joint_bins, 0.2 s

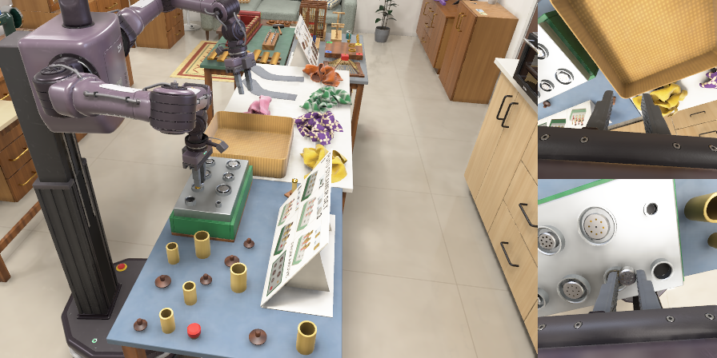R joints 95 25 -111 118 -71 -5 20, 352 -63 159, 0 0 -100, -32 -95 0, 23. L joints 123 70 -117 110 -74 12 90, 483 308 306, 20 -17 -96, 66 76 0, 36. Torso joints 800. Base. Camera 537 -1143 937, 2 81 -58, 100 -1 3

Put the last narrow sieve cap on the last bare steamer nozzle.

129 113 127 127 130 128 153 47 129 127 128 128 127 129 129 84 127 128 128 128
